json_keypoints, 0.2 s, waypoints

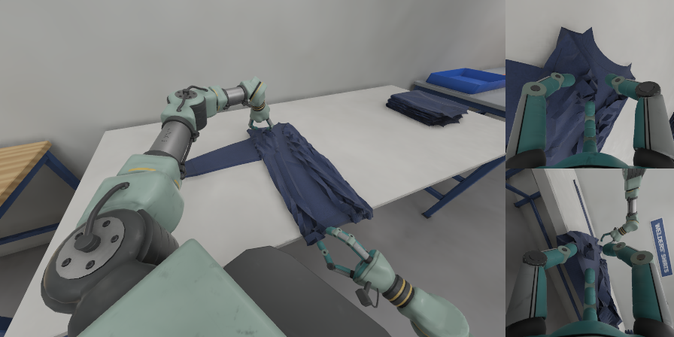R 386 33 29, 12 99 0, 76 -10 64, 45, tips 0 -31 147, 26 15 146, -26 15 146. L 701 516 68, 48 19 -85, 73 46 51, 53, tips 0 35 147, 30 -17 146, -30 -17 146. Base. Head 41 43. Camera 89 55 487, 55 47 -68, 65 -76 0
{"right": {"points": [370.8, -86.4, 28.3, 361.0, 35.8, 7.7, 410.5, 29.5, 49.7], "thumb": [0.0, -30.7, 146.7], "index": [26.4, 15.4, 146.3], "middle": [-26.5, 15.4, 146.1]}, "left": {"points": [643.3, 492.9, 170.7, 727.7, 532.4, 86.9, 675.0, 499.0, 49.6], "thumb": [0.0, 34.7, 146.5], "index": [29.5, -17.1, 146.3], "middle": [-29.9, -16.9, 146.4]}, "base": [0.0, 0.0, 0.000], "head": [0.707, 0.750]}

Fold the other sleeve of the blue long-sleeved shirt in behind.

{"right": {"points": [367.9, -103.0, 34.5, 357.9, 19.3, 13.7, 407.9, 12.8, 56.2], "thumb": [0.0, -30.9, 146.4], "index": [27.2, 15.2, 146.6], "middle": [-27.1, 16.2, 146.4]}, "left": {"points": [631.0, 491.6, 192.1, 715.3, 531.1, 108.1, 662.5, 497.6, 70.9], "thumb": [0.0, 35.4, 147.0], "index": [29.6, -17.2, 146.2], "middle": [-29.9, -17.0, 146.4]}, "base": [0.0, 0.3, 0.000]}
